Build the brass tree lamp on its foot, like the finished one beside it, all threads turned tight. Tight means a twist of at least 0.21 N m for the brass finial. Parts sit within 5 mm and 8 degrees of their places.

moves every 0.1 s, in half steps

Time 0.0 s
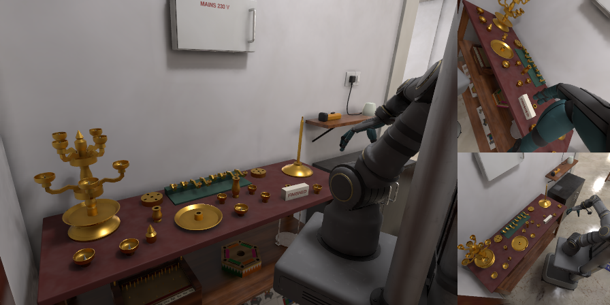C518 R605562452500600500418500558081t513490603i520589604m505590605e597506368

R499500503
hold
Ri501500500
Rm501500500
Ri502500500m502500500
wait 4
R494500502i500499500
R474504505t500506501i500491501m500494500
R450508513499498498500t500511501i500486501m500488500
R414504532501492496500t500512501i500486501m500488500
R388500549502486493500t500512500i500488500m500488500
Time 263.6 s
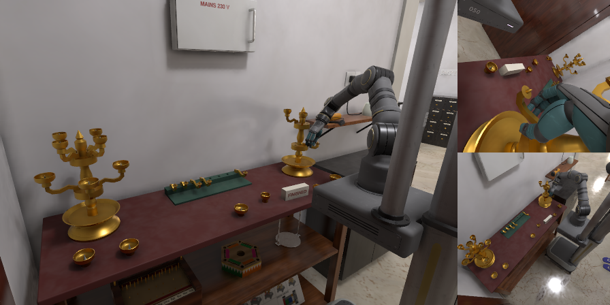C518 R600587553484598507426493434020t513524604i520557604m506557604e635510499

R489464487i500499500m500500501
R492472490i500500501
Ri500501502m499499501
hold
hold
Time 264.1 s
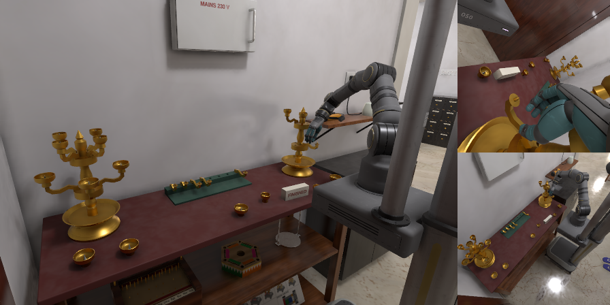C518 R598582551483598507426492434022t513523604i521557606m505557605e635508497

hold
R506480487499514498500
R513460470497530497500
R514444438496552495500
R505442411494568494500
R468446407492580494500
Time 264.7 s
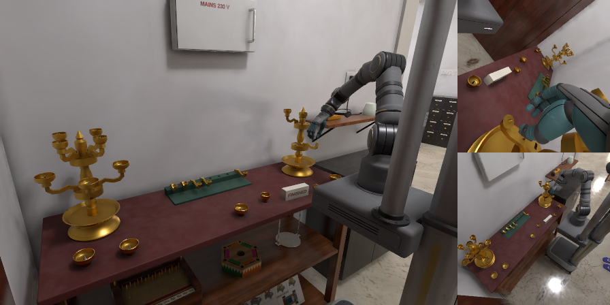C518 R600575543487599509411493454022t513523604i521557606m505557605e634497483

R426450420488584496500
R389454443486584496500
R372458460486584496500
R366462473487584498500
R366466481487586500500
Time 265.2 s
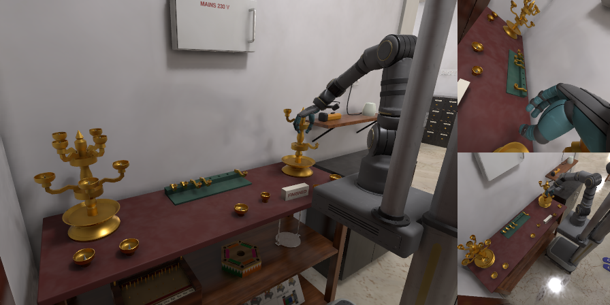C518 R579565531496600505401495515022t513523604i521557606m505557605e624488458

R368470487488586502500
R374474491489584504500
R388478494492576507500
R404484497494566506500
R415488500496558506500
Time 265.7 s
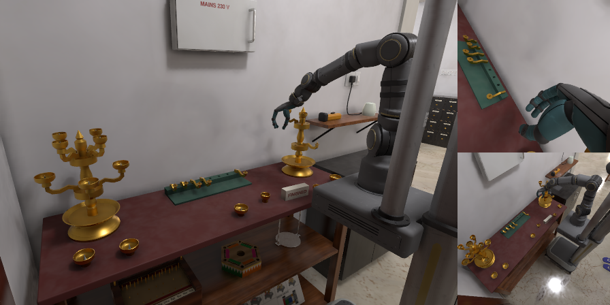C518 R555560528496600500426497567022t513523604i521557606m505557605e621487453

R422490500496556508500
R425492503496556508500
R425494505496558508500
R420502507498566507500
R411510512499576509500
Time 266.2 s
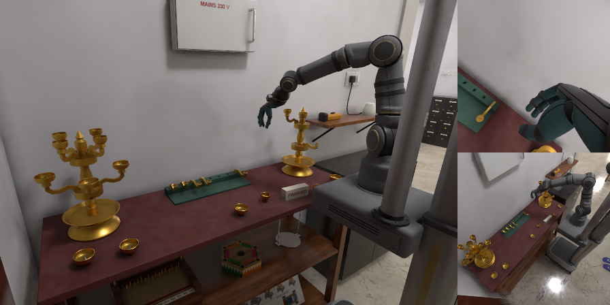C518 R538559527492600498459499591022t513523604i521557606m505557605e618489465

R406522516501584510500
R409536519501586510500
R420558519501586510500
R435576520501586510500
R453596523503586509500
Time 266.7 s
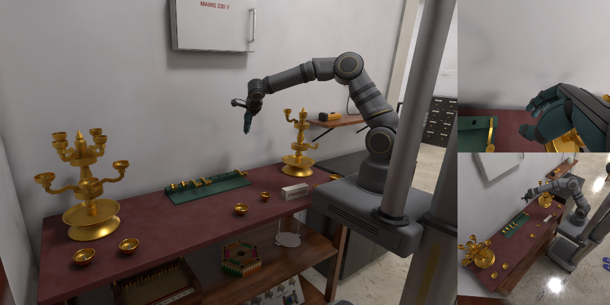C518 R520568531486599504519499598022t513523604i521557606m505557605e597503481

R470610523503586509500
R484624522506586511500
R492636520506584511500
R500640517507576508500
R502638512506564506500
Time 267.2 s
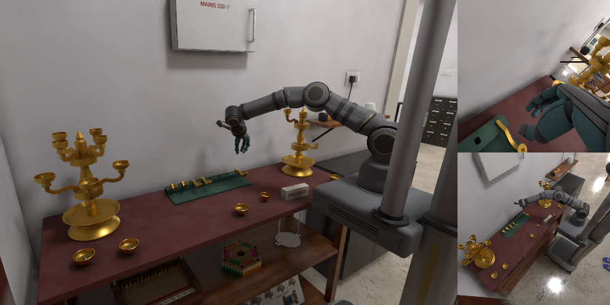C518 R515594536485598516573500568022t513523604i521557606m505557605e576528485

R505612507506542504500
R504582505503522503500
R503546503
hold
hold
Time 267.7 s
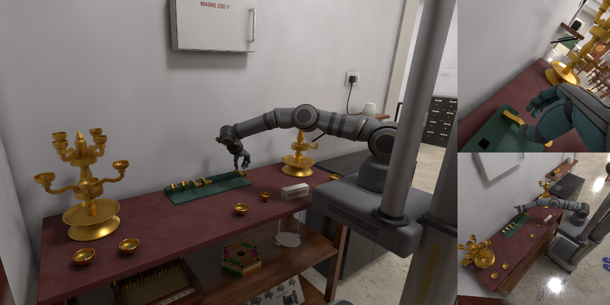C518 R516611537487597521585500553022t513523604i521557606m505557605e571543484

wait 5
R503500501
hold
hold
R503498501
hold
hold
R502514499498500501500
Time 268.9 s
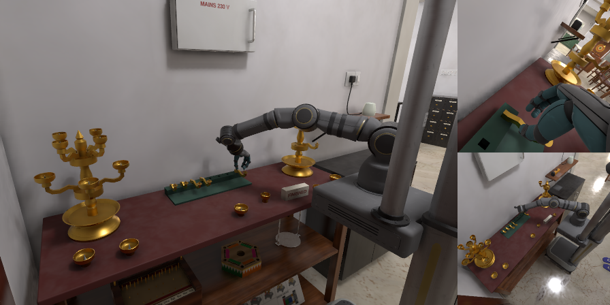C518 R516611537487597521584500554022t513523604i521557606m505557605e571543484

R503528497t500501501i499498500m500499500
R502536495t500503499i499497499m500498499
R501532497t500501500i500498500m500499500e499524504
R500520500
R503510501
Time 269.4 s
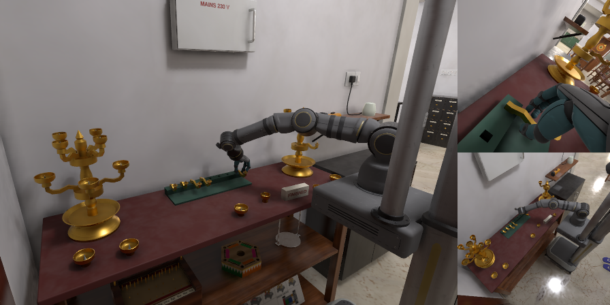C518 R516618537487597520585500553019t513524604i520555606m505555605e570547484

hold
Rt500501500i500496500m500497500
Rt500504500i500494500m500495500
Ri500494500m500495500
Ri500493500m500495500
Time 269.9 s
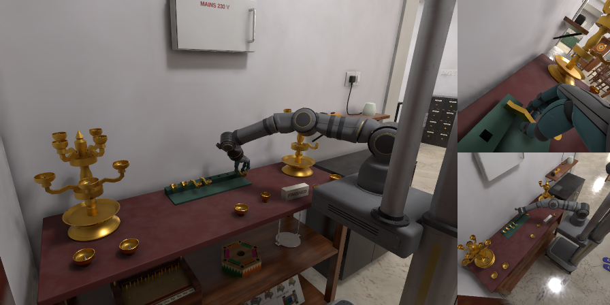C518 R516618537487597520584500554011t513527604i520549606m505551605e571547485

Rt500503501i500493500m500495500
Rt500503501i500493500m500495500
Rt500504500i499498499m500495500
Rt500501500i499499499m500494500
Rt500506498i498494498m500499499
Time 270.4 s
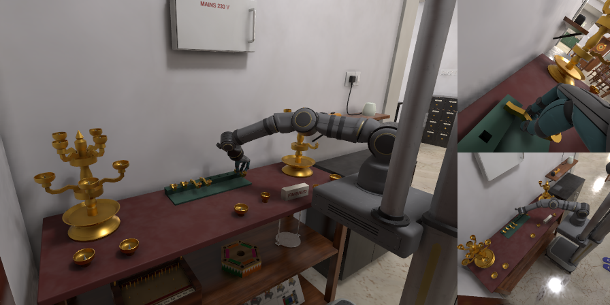C518 R516618537487597520585500553005t513528605i520545606m505545606e571547485

Rt501510497i499493498m500498498
R500498500t501512496m500498497
R500484500
R500470500t501510497
R500460500
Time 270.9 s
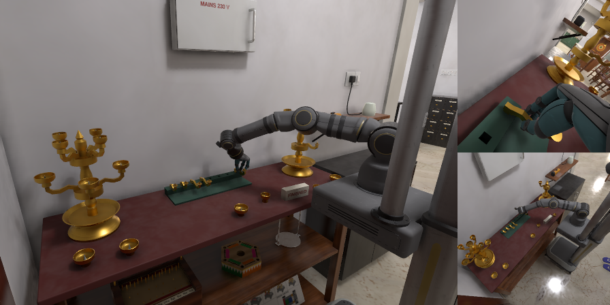C518 R516615537487597520585500553004t513529605i521545606m506546605e571546485

R500460500
R501472502
hold
R503494501
hold
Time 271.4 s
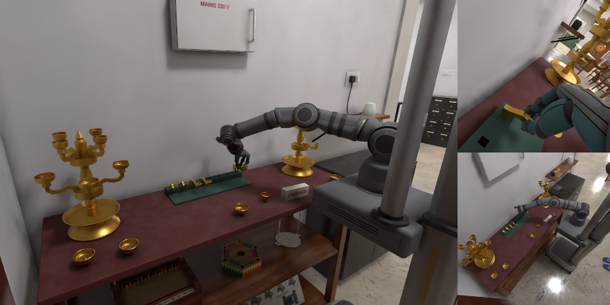C518 R516611537487597520584500554004t512529605i521544606m506546605e571542485

hold
hold
R515478499499496498500
R533456493497490499500
R565434486498482501500
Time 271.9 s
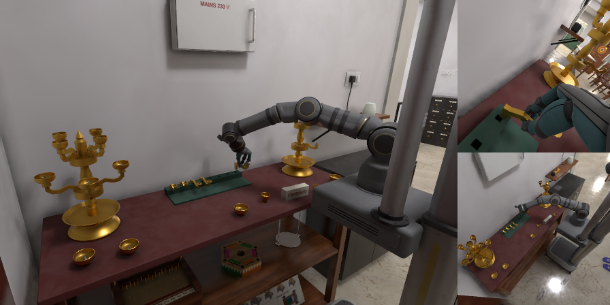C518 R518607536487597519583500556004t512529605i521544606m506546605e573537486

R597426479498476501500
R621424477497472499500
R636428476497470497500e622356479
R643432478497468497500
R645436484497466497500t503510497
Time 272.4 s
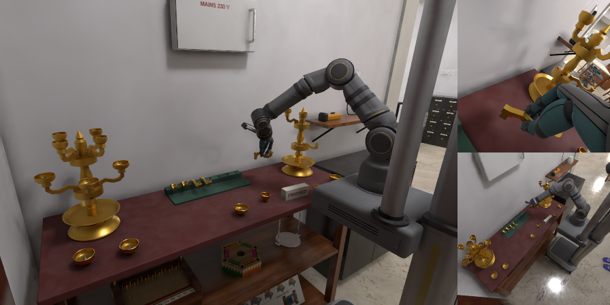C518 R544592531483597515569501573004t512529605i521544606m506547605e595506484

R645440492497464497500
R646442500497462497500
R648446510497458497500
R646448519496454495500
R642452531496448495500
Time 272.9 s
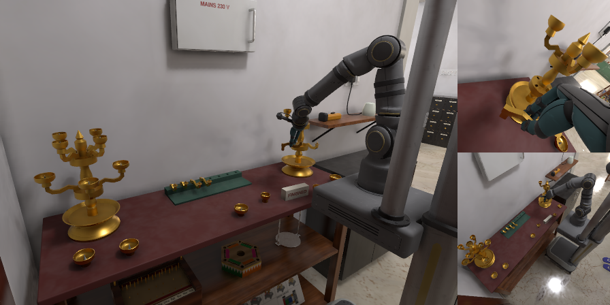C518 R575580532481598507543502590004t512529605i521544606m506546605e618489462

R635456542497444497500
R616462548499446498500
R599468553501450497500
R584472553501454497500
R579478555501456497500
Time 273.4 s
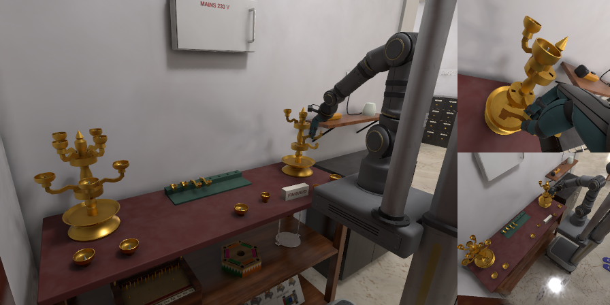C518 R597573541481598499508503600004t513529605i521544606m506546605e625487450

R575482563501458497500
R571486571501458497500
R562492586501456497500
R546502609501450497500
R518518625503452497500
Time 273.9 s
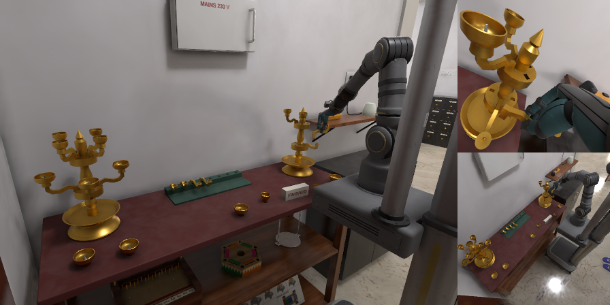C518 R611571559485599493477504597004t513529605i521544606m506546605e624489465

R481538623504458499500
R456548600502470499500
R455548564
R465536533
R481520513
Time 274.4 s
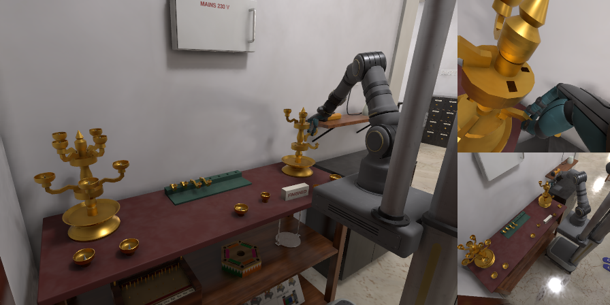C518 R604580575487599491461503592004t513529605i521544606m506546605e619498486

hold
hold
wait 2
Rt503511497m499496499
hold
R500500500
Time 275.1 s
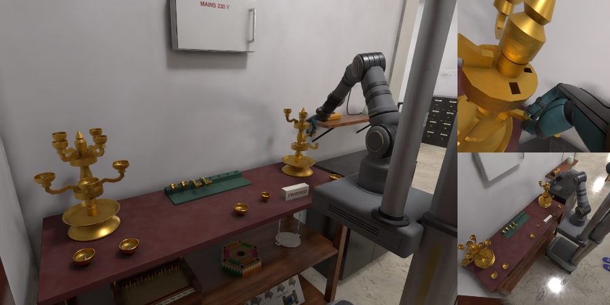C518 R604581575486599491461503592004t513529605i521544606m506546605e619499487

hold
hold
R499502498506498500500
R499504496512496498500
R501506496512496498500
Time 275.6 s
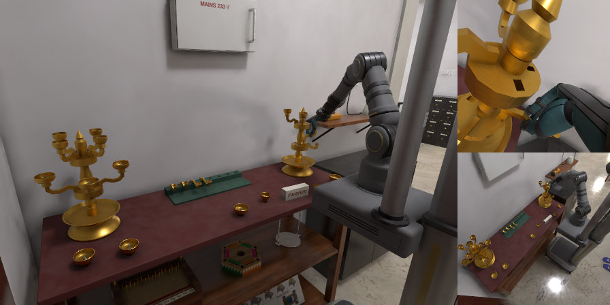C518 R604581575487599495460499592004t513529605i521544606m505546605e619498486

R499506498508498499500
R500510500
R500512500
R500512500
R500510500
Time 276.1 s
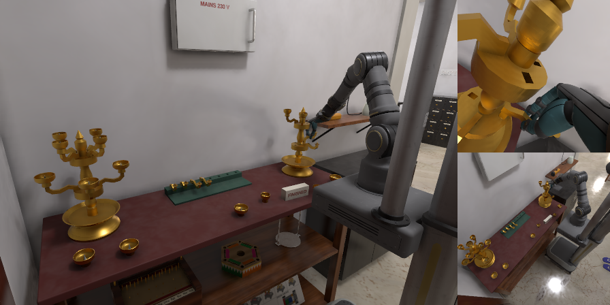C518 R604584575487599497459497591004t513529605i521544606m505546606e620498486

R500506500
R500504500
hold
hold
hold
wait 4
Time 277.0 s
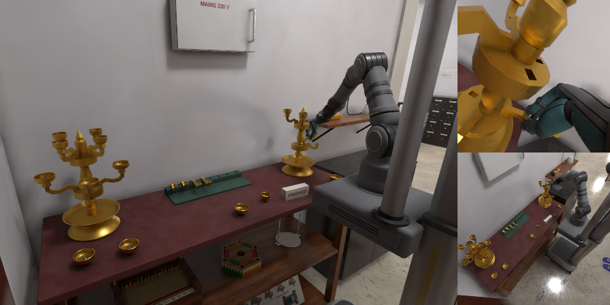C518 R604585575487599497459497591004t513529605i521544606m505546605e620499487

R501506502501500502500
R501512502499500504500
R503518501498498507500
R503518501
R503514501498500505500
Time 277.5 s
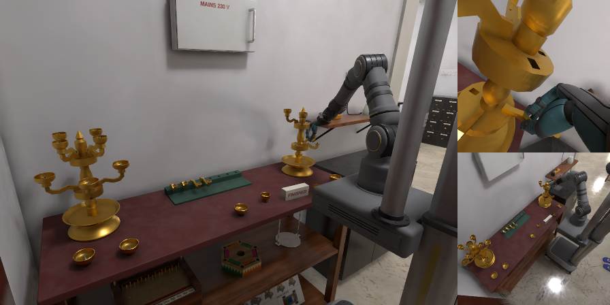C518 R604588575484599497459496591004t513529605i521544606m505546606e622500488

R500506500
hold
hold
hold
R494500508499484498500t503513496m500495497
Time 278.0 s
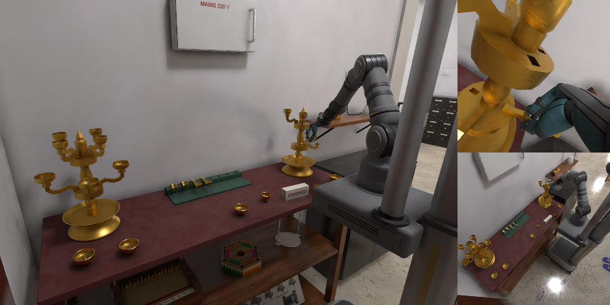C518 R604588575483598496459497591004t513529605i521544606m505546605e622500489

R490500514499472498500t503519493i497492497m499492496
R490500514500472500500t504523491i497490496m499490495
Rt504523490m499491495
Rm500493496
Ri497492497m500494497
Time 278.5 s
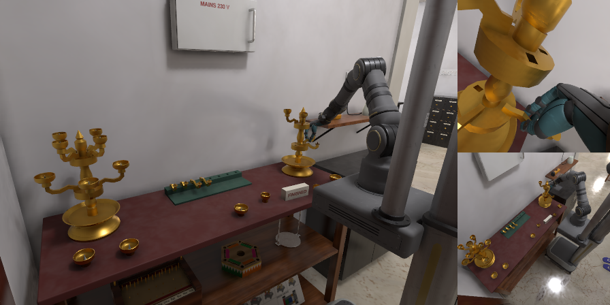C518 R603588576484598493447497585003t513528605i521542606m505544604e623503492

hold
hold
R496500506t501512496i498496498m499497498
Rt500500501i501500500m500500499
Rt500499500i500501500m500501500
Rt500500499i500502500m500502500
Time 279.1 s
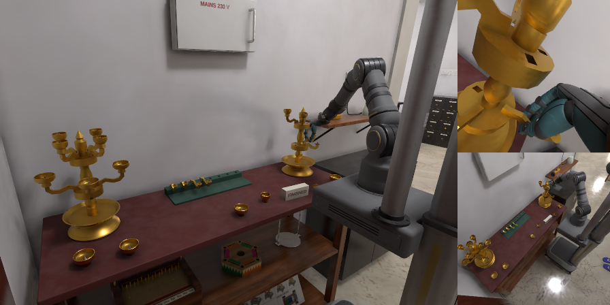C518 R603588577484598494447497585007t513523606i521542606m505544604e623503492

Rt501500499i500503500m500503501
Rt501500499i500504500m500504500
Rt501498499i500511500m500507500
Rt500500499i500509500m500506501
Rt500501499i499507500m500505501
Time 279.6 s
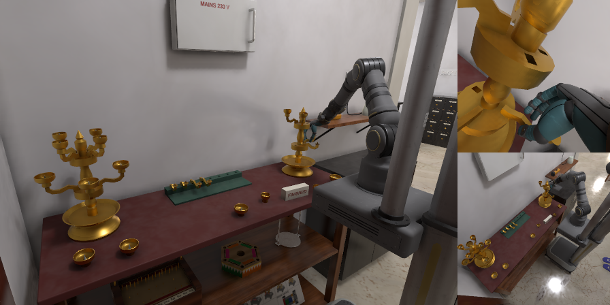C518 R603588577484598494447497585018t513521605i521552605m505551605e622503492

Rt500502499
R499492496t500499499i499504500m500505500
R495478487
R493468481500498500500t500498500
R491464480
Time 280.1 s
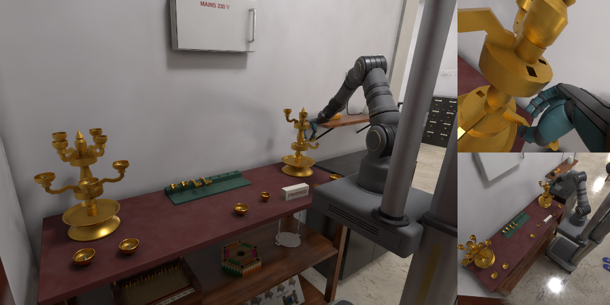C518 R602585575484598494447496584024t513520604i520556605m505556605e622501490

R492470484t500501501
Rt500503501
hold
Rt500502500
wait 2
R510476505
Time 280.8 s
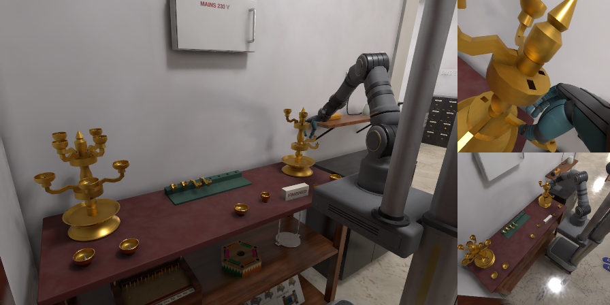C518 R601582573484598494446497584022t513522605i520557605m505557605e622499487

R522450509
R538414517503492497500
R547386520504484492500e502492487
R542366517507478489500
R524358509508478487500
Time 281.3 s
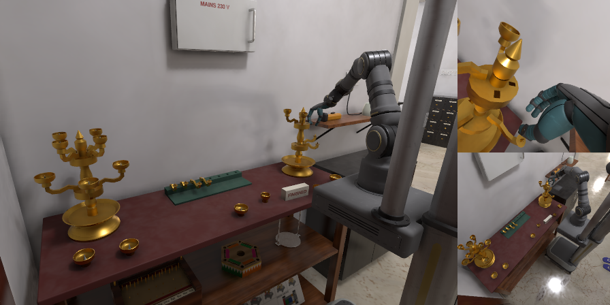C518 R608564576487599495440497580022t513522605i520557605m505557605e623497485

R484364491510480486500
R444380473510482486500
R405406457510484486500
R382434446512484485500
R368460438512484487500
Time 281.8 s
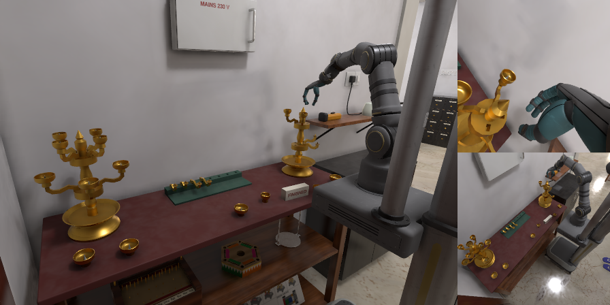C518 R597540571498600501430498571022t513522605i520557605m505557605e620493476

R363480433512484487500
R363494433512482487500
R361504434514480487500
R363514433515474488500
R363522433515468488500
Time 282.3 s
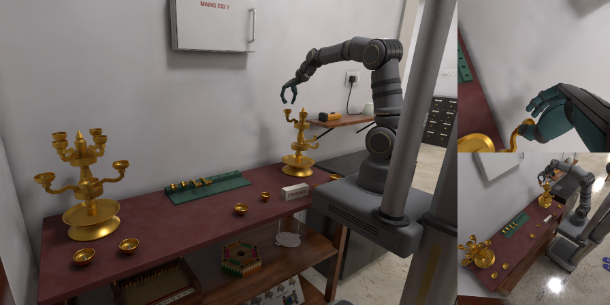C518 R568539557507599512420498561022t513522605i520557605m505557605e617490466

R364530433516462490500
R366538432516456490500
R369544433516450492500
R371550435516444492500
R376556435517442494500
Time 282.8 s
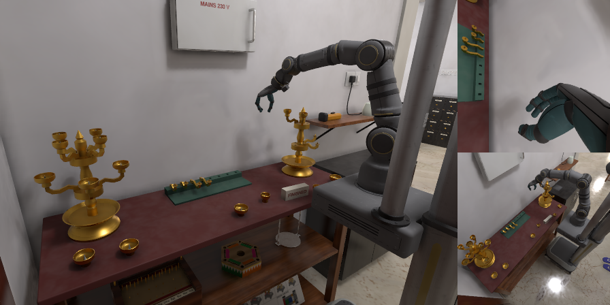C518 R539547543508596526405499531022t513522605i520557605m505557605e611491466

R378562435518440496500
R381566438516438499500
R383572437517438500500
R386578440516442503500
R389582441516444503500
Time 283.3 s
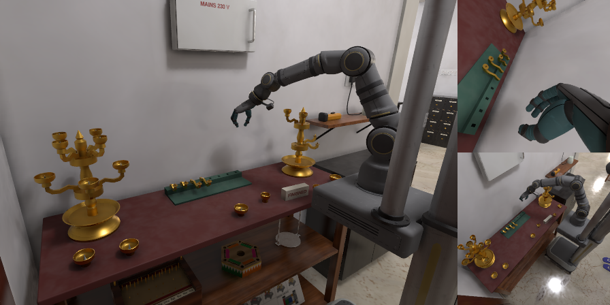C518 R513561530495592540401500487022t513522605i520557605m505557605e602496473

R394588444515448506500
R397592447513454506500
R404600449513460506500
R407606452511464507500
R417616455510470505500
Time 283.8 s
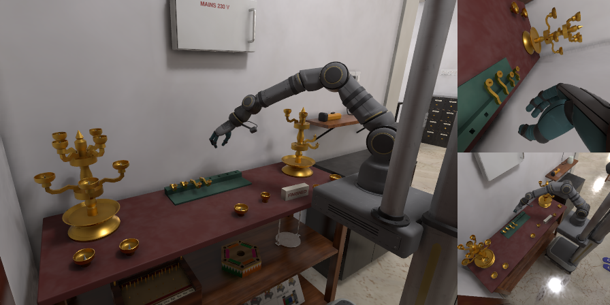C518 R490581519479587544411501455022t513522605i520557605m505557605e589509483

R425622460508478506500
R441626470
R455622475
R475600488
R487572494
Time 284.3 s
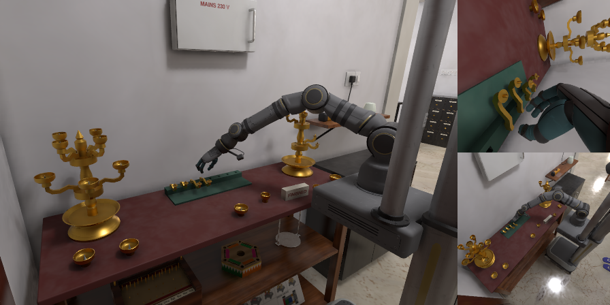C518 R477606512472585545415501447022t513522605i520557605m505557605e578528487

R496540499
R500518500
hold
hold
hold
hold
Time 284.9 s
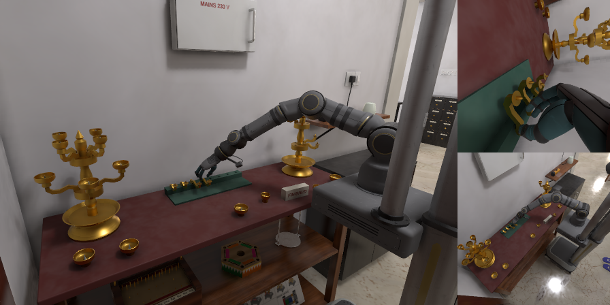C518 R477612512472585545415500447022t513522605i520557605m505557605e576532488

hold
R503496501
hold
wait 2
R503514501500498500500
R503530501t500501500i500498500m500499500
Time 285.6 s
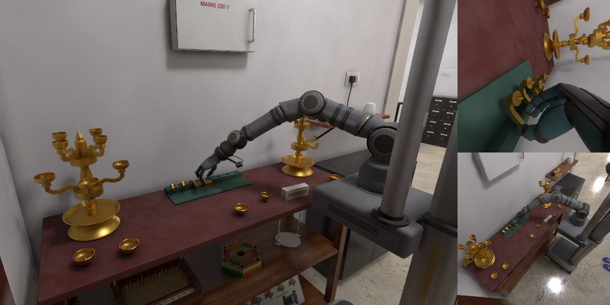C518 R477612512472585545416500446022t513522605i520557605m505557605e577532488

R503536501t500504499
R503532501t500501500
R503520501t500504499i500498499m500499500
Rt500499500i500501500
R503502501i500501500
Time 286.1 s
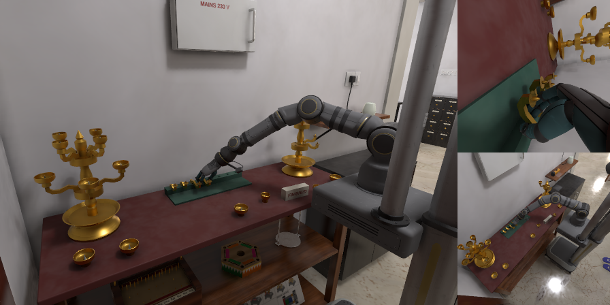C518 R477618512472585545416501446018t513524604i520555605m505555605e576536489

Rt499501500i500499500m500498500
Rt500503500i500496500m500496500
hold
Rt500503500i500496500m500496500
Rt500503500i500496500m500496500
Ri500495500m500496500
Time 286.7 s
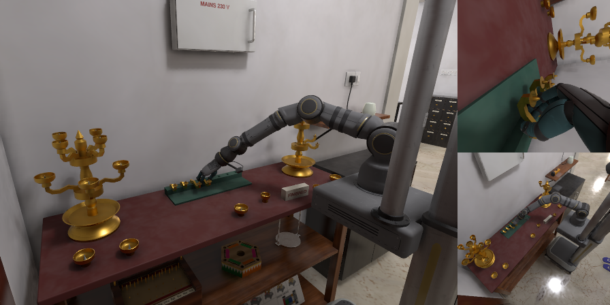C518 R477618512472585545416501446010t513528604i520550605m505550605e576536489

Rt500503500i500495500m500496500
Rt500503500i500495500m500495500
Rt499500500i500499500m500499500
Rt500503499i499498499m500499499
Rt501508497i499497498m500498498
hold
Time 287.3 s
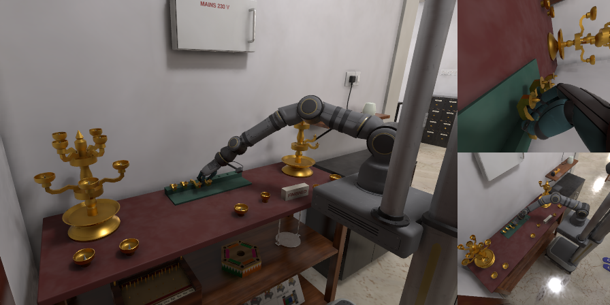C518 R477618512472585545416501446005t513530604i520547605m506547605e576536489

R503496501i499496499m500496499
R503484501i499495499
R502468499
R500460500m499496498
R502460499
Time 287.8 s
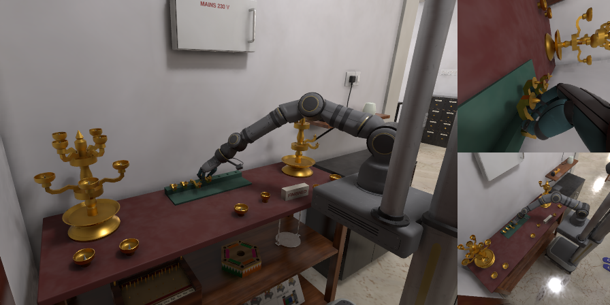C518 R477613512472585545416500446004t513530604i520546606m506547605e577534489

R503472501
R503484501
hold
hold
hold
R503474501
